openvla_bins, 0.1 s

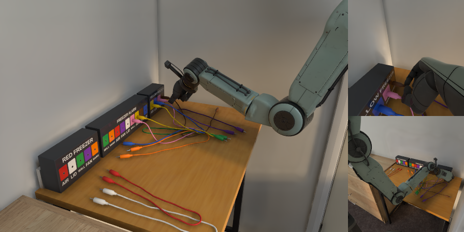R -11 -63 1237, -52 65 55, 39 -38 84, 0, tips 19 46 127, 25 65 129, 8 52 85, -13 48 77. Camera 494, 0 -91 -41

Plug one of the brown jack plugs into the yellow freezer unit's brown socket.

128 128 128 128 128 128 18 128 127 127 128 130 128 129 128 127 128 128 128
